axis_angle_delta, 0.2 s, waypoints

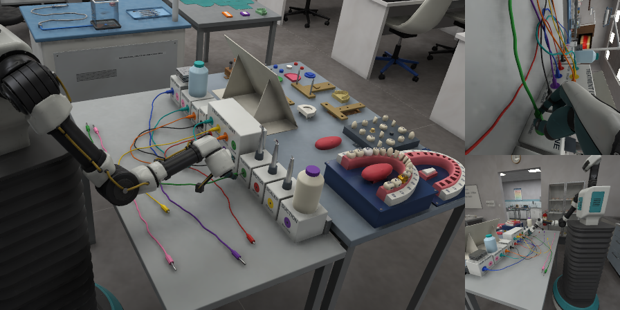R 600 -289 52, 67 -14 -73, 20 98 0, 2, tips 16 35 124, 16 59 126, 7 45 63, -10 43 56, -22 42 51. Base. Camera -345 -1169 1022, 60 56 -57, 73 -68 9

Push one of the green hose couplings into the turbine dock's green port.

position: 0.6 -0.1 0.0; gripper: 0.0; thumb: 0.1 1.1 -0.3; index: 0.2 -1.3 -0.4; middle: 0.0 0.0 0.0; ring: 0.0 0.0 0.0; little: 0.1 -0.1 0.1
base: 0.0 0.0 0.0
